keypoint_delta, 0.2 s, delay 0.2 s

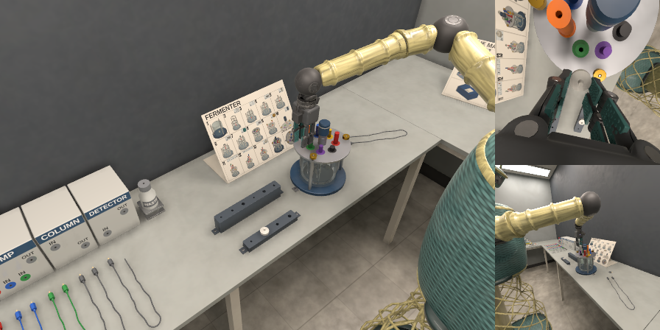R 174 855 1058, 0 100 0, 61 0 -79, 30. Base. Camera 1112, -2 68 73, 100 3 0

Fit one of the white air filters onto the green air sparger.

R519484525504499491497499511 B500500500
